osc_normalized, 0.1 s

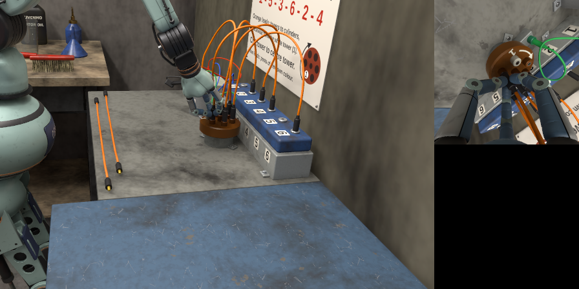R 550 -103 110, 49 17 -85, 80 29 52, 8, tips 0 -7 143, 13 7 145, -13 7 145. Base. Camera 192 -1217 552, 30 86 -42, 95 -29 8

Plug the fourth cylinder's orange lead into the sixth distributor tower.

[0.000, 0.000, 0.000, 0.000, 0.000, 0.000, 1.00, 0.000, -0.011, 0.007, 0.019, 0.011, 0.018, -0.022, 0.014, 0.019, 0.000, 0.000, 0.000]
